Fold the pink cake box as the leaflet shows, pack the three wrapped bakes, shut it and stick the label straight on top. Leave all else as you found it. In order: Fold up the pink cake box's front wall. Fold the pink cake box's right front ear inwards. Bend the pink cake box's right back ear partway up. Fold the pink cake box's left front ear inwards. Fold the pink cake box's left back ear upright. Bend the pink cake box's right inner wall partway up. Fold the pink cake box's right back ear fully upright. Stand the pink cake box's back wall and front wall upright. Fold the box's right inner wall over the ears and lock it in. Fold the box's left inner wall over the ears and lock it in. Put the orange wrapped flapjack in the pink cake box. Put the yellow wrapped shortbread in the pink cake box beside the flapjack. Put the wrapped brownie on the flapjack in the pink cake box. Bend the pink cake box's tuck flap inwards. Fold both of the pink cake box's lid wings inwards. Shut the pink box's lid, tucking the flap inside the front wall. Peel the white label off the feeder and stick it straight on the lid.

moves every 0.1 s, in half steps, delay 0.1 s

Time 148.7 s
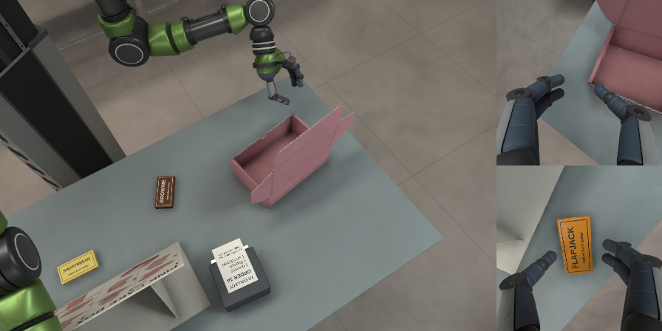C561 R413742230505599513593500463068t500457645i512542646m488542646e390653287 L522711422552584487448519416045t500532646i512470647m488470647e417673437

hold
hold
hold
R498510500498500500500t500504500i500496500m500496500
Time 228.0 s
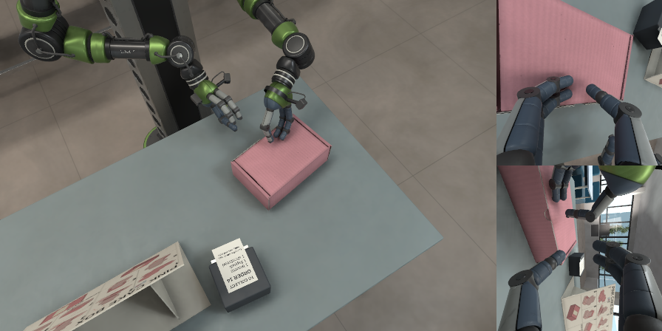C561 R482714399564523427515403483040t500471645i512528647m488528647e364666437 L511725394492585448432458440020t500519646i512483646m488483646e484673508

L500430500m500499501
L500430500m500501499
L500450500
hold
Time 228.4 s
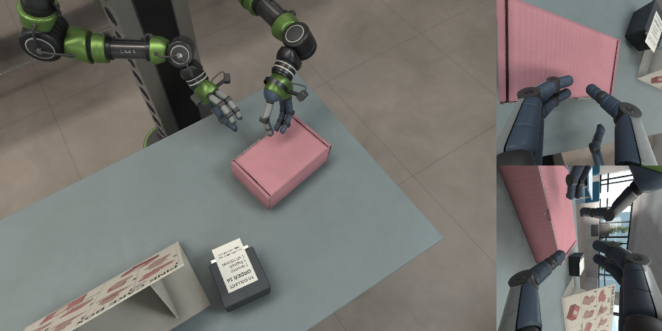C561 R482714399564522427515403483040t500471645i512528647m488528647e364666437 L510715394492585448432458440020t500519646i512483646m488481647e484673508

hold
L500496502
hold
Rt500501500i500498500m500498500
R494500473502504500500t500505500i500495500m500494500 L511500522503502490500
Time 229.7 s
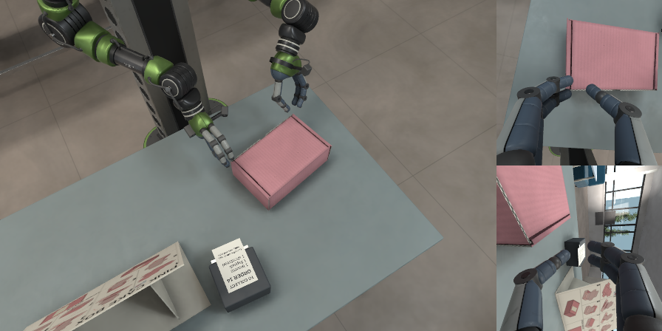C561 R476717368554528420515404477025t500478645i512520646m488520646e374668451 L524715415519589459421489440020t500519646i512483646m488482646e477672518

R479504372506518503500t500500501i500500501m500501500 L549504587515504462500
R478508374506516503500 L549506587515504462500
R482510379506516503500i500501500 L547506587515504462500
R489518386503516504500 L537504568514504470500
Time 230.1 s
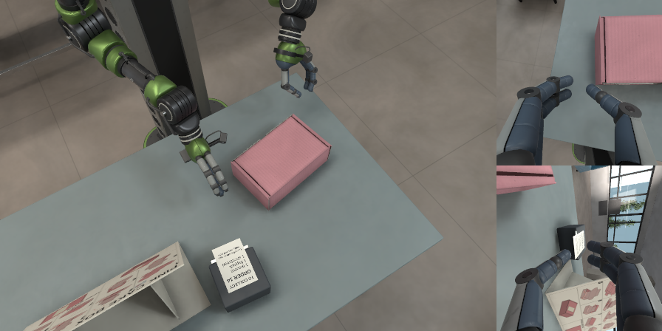C561 R473718347546531417514405472024t500479646i512520647m488520646e386671449 L533715429536586465419510442020t500519646i512483646m488482646e471670523

R496524395503514504500 L523502541
R500524423504512503500
R500516456
hold
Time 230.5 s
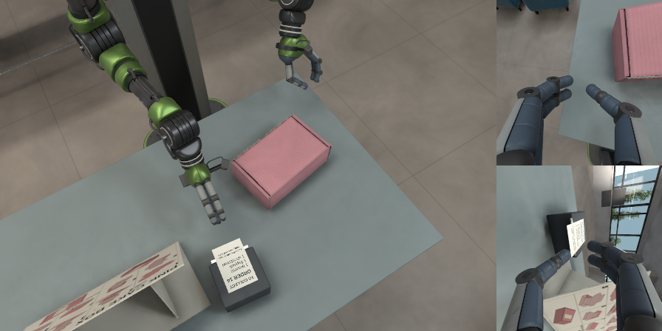C561 R472722331539534414514406469025t500479646i512520646m488520646e397673440 L537716436545584469420522444020t500519646i512483646m488482646e467669526

R498500498
hold
hold
hold
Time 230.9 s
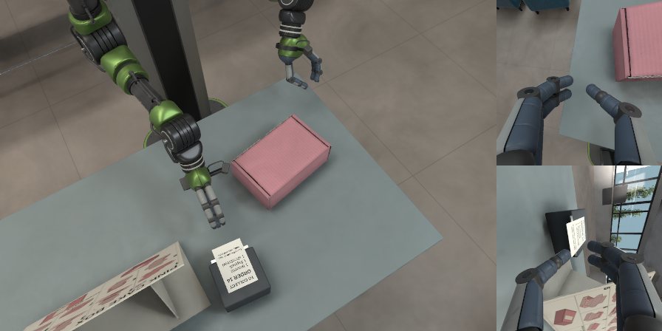C561 R472722330538534414514406469025t500479646i512520646m488520646e398673438 L537716436545584469420522444020t500519646i512483646m488482646e467669526

hold
hold
R500498502
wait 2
R500500502
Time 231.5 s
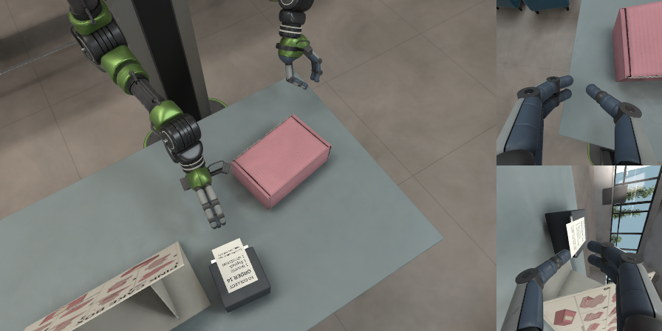C561 R472722330538534414514406469025t500479646i512520646m488520646e398673438 L537716436545584469420522444020t500519646i512483646m488482646e467669526

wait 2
R504516488485500494500
R507534477471502488500
R512546469462502485500
R514546468462502483500
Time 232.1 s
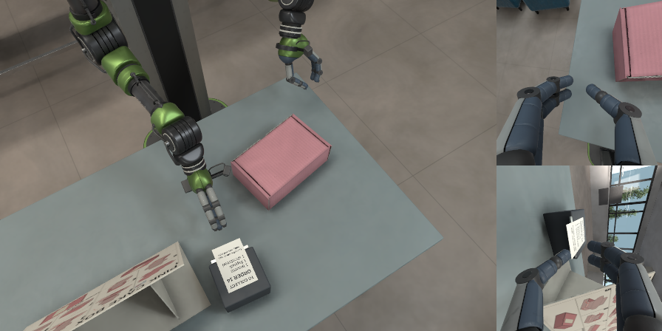C561 R472724328539528412511404474025t500479646i512520646m488520646e399673437 L537716436545584469420522444020t500519646i512483646m488482646e467669526

R514538468468500486500
R516530468473498488500
R516520470479498491500
R514512470485498492500
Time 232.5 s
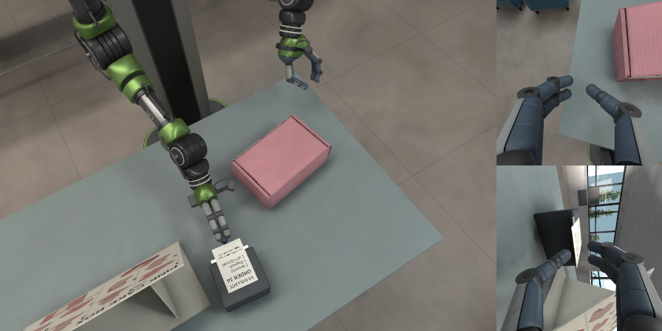C561 R475731323539507408503400493025t500479646i512520646m488520646e403672432 L537716436545584469420522444020t500519646i512483646m488482646e467669526

R511506479
R506502489496500497500
hold
hold
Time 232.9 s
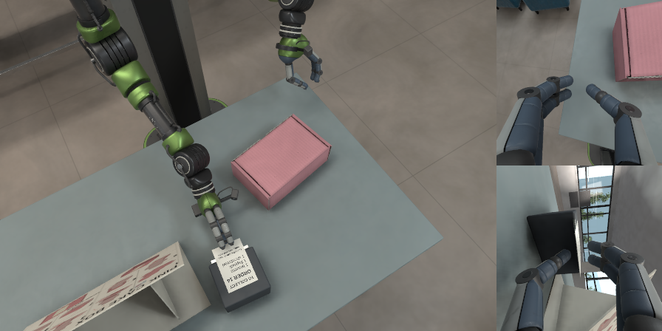C561 R477732318540500408500400500025t500479646i512520646m488520646e407672428 L537716436545584469420522444020t500519646i512483646m488482646e467669526

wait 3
R498500502
hold
R496498501
hold
hold
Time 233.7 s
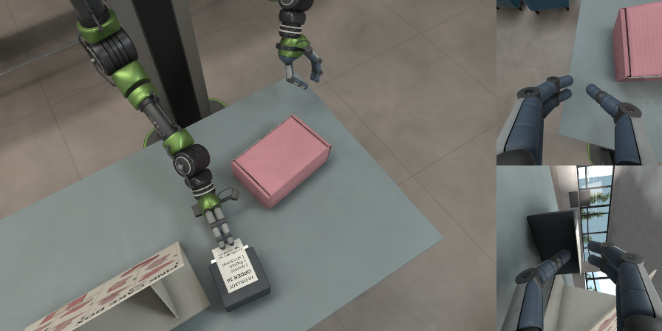C561 R477732318540500408500400500025t500479646i512520646m488520646e407672428 L537716436545584469420522444020t500519646i512483646m488482646e467669526

hold
Rt500505499i500497500m500497500
Rt500506499i500496500m500496500
Rm500496500
Rt500505500i500496500m500496500
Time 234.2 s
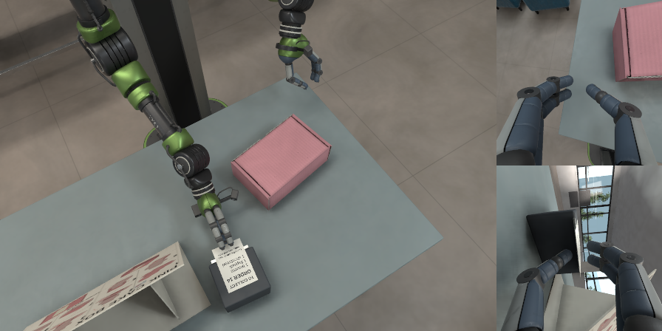C561 R477732318540500408500400500019t500482645i512519646m488518646e407672428 L537716436545584469420522444020t500519646i512483646m488482646e467669526

Rt500504500i500496500m500496500
Rt500504500i500496500m500496500
Rt500504500i500496500m500496500
Rt500504500i500496500m500496500
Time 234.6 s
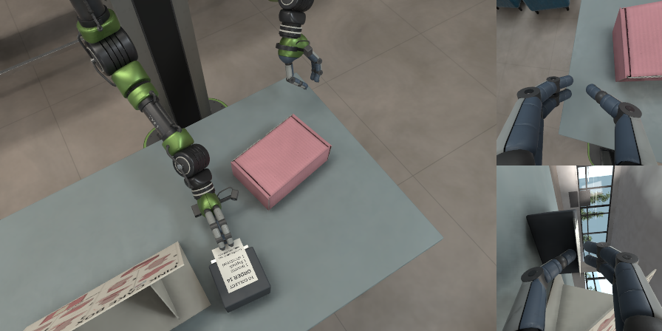C561 R477732318540500408500400500010t500487645i512514646m488514646e407672428 L537716436545584469420522444020t500519646i512483646m488482646e467669526

Rt500504500i500496500m500496500
Rt500504500i500496500m500496500
Rt500504500i500496500m500496500
Ri500496500m500495500
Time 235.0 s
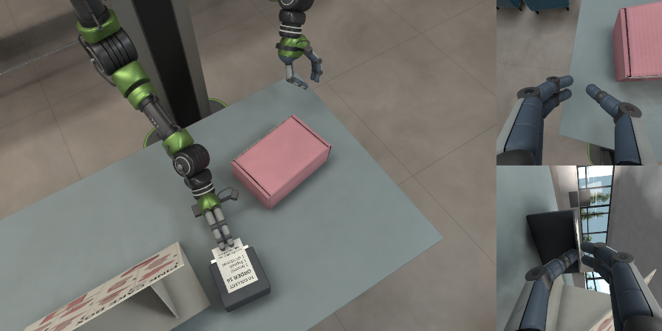C561 R477732318540500408500400500001t500492645i512510646m488509646e407672428 L537716436545584469420522444020t500519646i512483646m488482646e467669526

Rt500501500i500500501m500499500
Rt500509495i500493497m500493497
Rt500519489i500486493m500486493
Rt500525484i500480489m500480489
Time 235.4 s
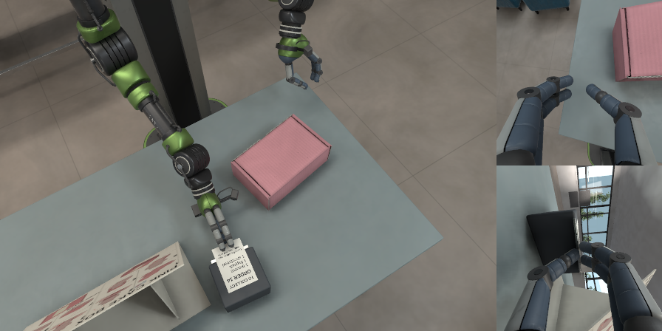C561 R477732318540500408500400500000t500493645i512508647m488508647e407672428 L537716436545584469420522444020t500519646i512483646m488482646e467669526

Rt500523485
Rt500523486
hold
hold
R495494507494500497500
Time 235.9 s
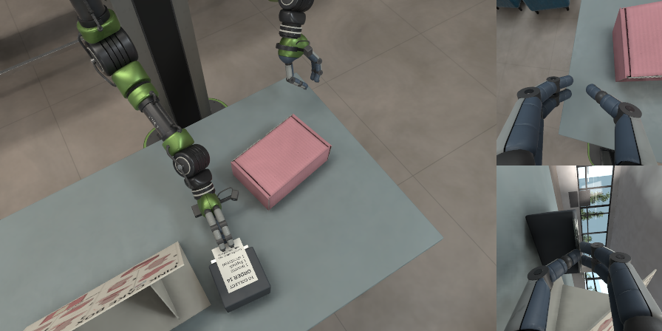C561 R477732318540500408500400500000t500495644i512507646m488507646e407672428 L537716436545584469420522444020t500519646i512483646m488482646e467669526

R494490513489500494500
R491486519485500494500
R491480523485500494500
R491472523489500494500
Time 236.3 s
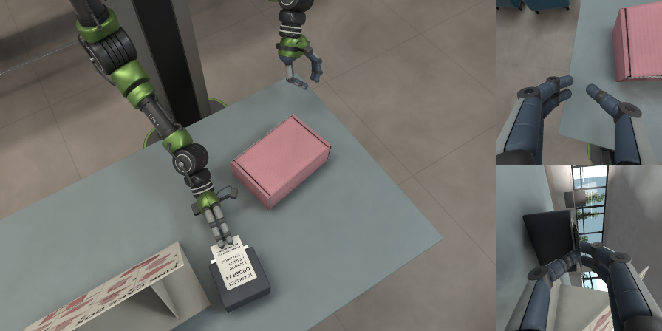C561 R476731320540494408498400506000t500495644i512507646m488507646e406672429 L537716436545584469420522444020t500519646i512483646m488482646e467669526

R491464525
R488458527
R488454527500500500500
R486454526
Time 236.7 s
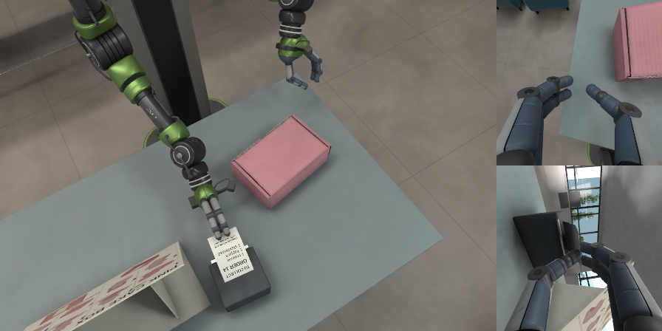C561 R475725324540490409496401509000t500495644i512507646m488507646e403672433 L537716436545584469420522444020t500519646i512483646m488482646e467669526

R486452528502500500500
R484448532506500503500
R483446538510500503500
R480444542511500506500
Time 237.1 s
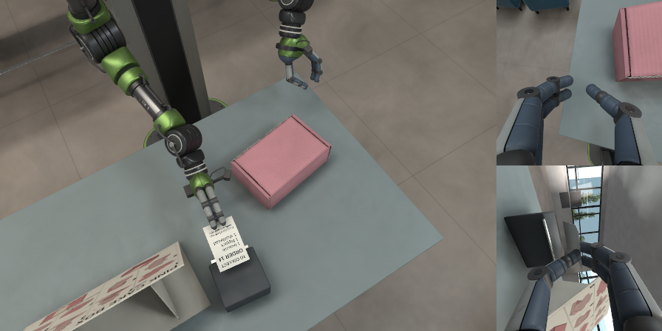C561 R472718328539492408497400507000t500495644i512507646m488507646e397673439 L537716436545584469420522444020t500519646i512483646m488482646e467669526

R482446542513500506500
R486460530
Rt500522487i500480489m500480489
hold
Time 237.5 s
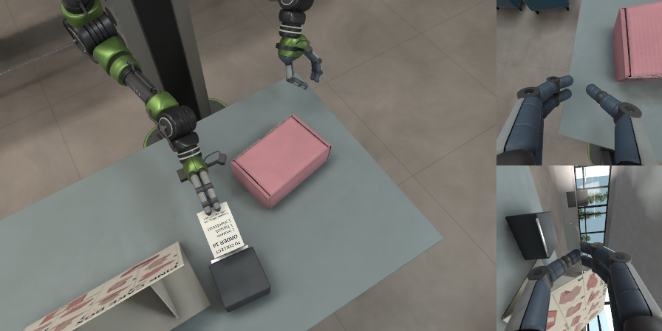C561 R470710334540500408500400500000t500495644i512507646m488507646e391672446 L537716436545584469420522444020t500519646i512483646m488482646e467669526

R500496502
hold
hold
R496492534500496500500 L486478466505496509500t500503500i500496500m500497500
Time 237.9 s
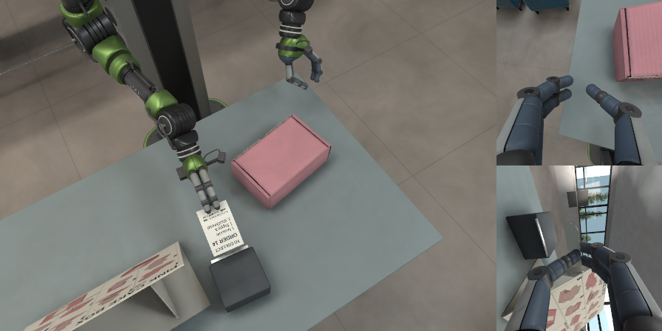C561 R470710334540500408500400500000t500495644i512507646m488507646e390672447 L537716436545584469420522444020t500519646i512483646m488482646e467669526

R493486568502492500500 L475460432510494517500
R498482594502488502500 L465448400513492524500m500498500
R504482603502486502500 L460452390514492528500
R515486603502486502500 L458462388516492528500
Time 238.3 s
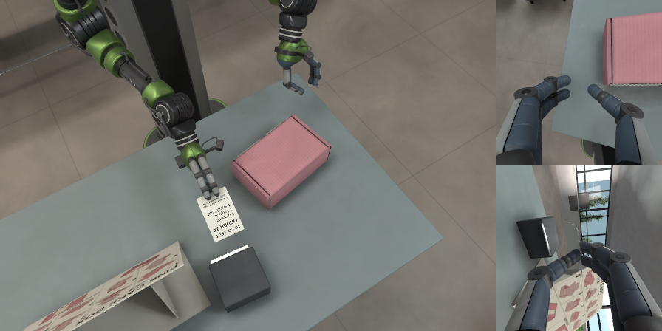C561 R470708344543501410501400499000t500495644i512507646m488507646e385671451 L533711426538589475420518442026t500522646i512479646m488479646e474671521

R523490602502486500500 L459468386516492528500
R535494601502486500500 L460474388514492528500
R543496601502484500500 L460476388515492526500
R554500598502484502500 L460480392513492526500
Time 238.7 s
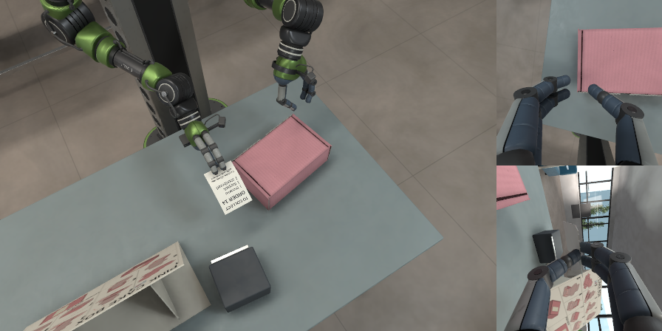C561 R474707361550503413502400498000t500495644i512507646m488507646e375668452 L526706407525596485421511440026t500522646i512479646m488479646e487673503

R560504595502484502500 L462482394513494526500
R567508588502486502500 L463486396513494526500
R572510578504486501500 L463490398513494526500
R578514569504486501500t500521488 L465496400513492524500
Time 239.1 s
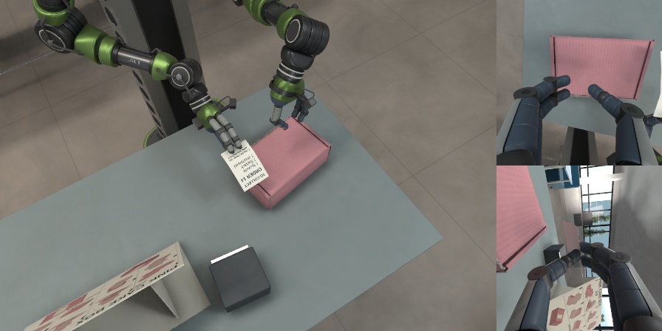C561 R484707375557504418503400497000t500495644i512507646m488507646e372668446 L520704390512599493422505437026t500522646i512479646m488479646e494669485

R583516559504486501500 L466498409511494522500
R588520552502486502500 L476500436508496515500
R587520542502486502500 L486498466
R565516529
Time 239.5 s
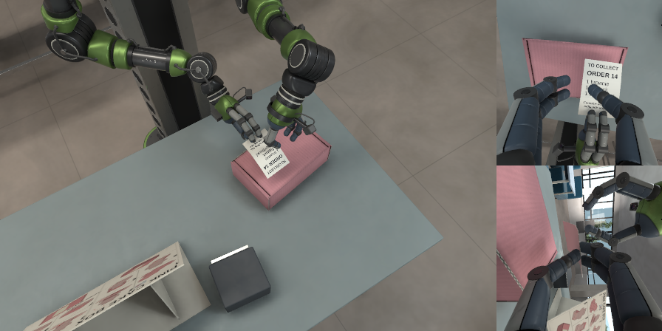C561 R498710384562506422504400496000t500495644i512507646m488507646e379670440 L515704377501600500424501435026t500522646i512479646m488479646e498663469

R536508517
hold
hold
hold
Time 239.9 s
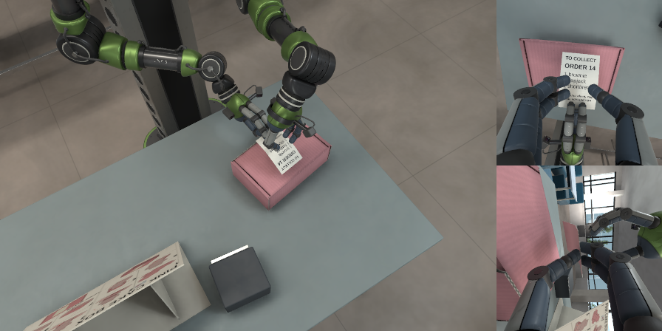C561 R504712387565507424505400495000t500495644i512507646m488507646e385672439 L514704376500600500424500435026t500522646i512479646m488479646e499662467

hold
R504510497505498505500 L505510495
R507520495513496510500 L509520491
R507524495520498517500 L514530486
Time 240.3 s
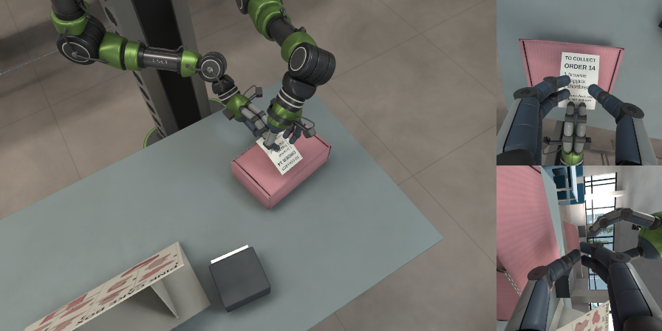C561 R505713387565508425506400494000t500495644i512507646m488507646e386672439 L515704375500600500424500435026t500522646i512479646m488479646e499662467

R502522500523498521500 L514532486
R499518504527500524500 L514532484
R497518506527500526500 L514534486
R497514506527500524500 L510546489
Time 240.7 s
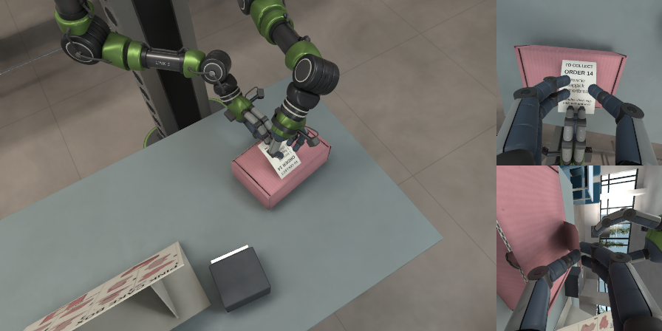C561 R505717386564525427517403481000t500495644i512507646m488507646e388672439 L517710373500600500424500435026t500522646i512479646m488479646e500661465

R497512504525500524500 L504560497
R499510504525500522500 L500570500
R500508502522500519500 L500572502
R500506502516500514500 L500560502
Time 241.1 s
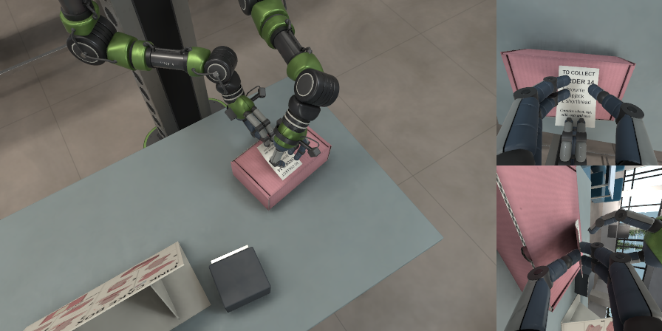C561 R505720387559543432529410468000t500495644i512507646m488507646e392672439 L518719372500600501424500435026t500522646i512479646m488479646e501660464

L500544502
L498532502
L498524502
L498516502
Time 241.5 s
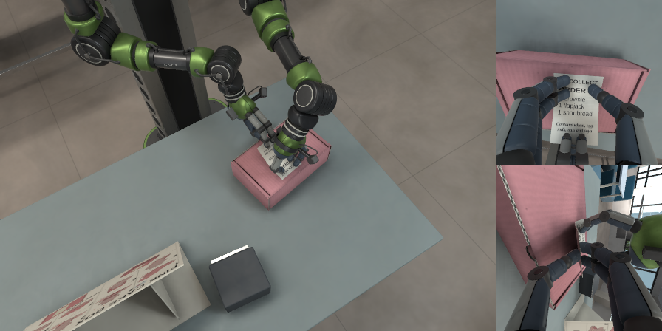C561 R505721387557550435533413463000t500495644i512507646m488506646e395673438 L518727371500600500424500435025t500521645i512479646m488479646e501660463

L499516504500498500500
L499514504
Lt500502501i500501501
hold
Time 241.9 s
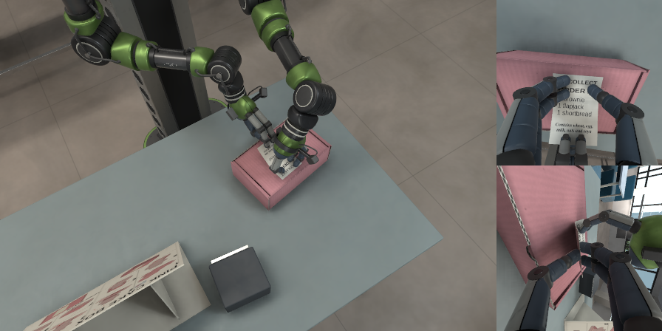C561 R505721387557550435533413463000t500495644i512507646m488506646e395672438 L518727371500600500425500434025t500521645i512479646m488479646e501659463

Lm500500501
R500496500t500511495i500489495m500489495 Lt500502501
R503496496t500501500i500499500m500499500
R505496495t500498500i500501500m500501500
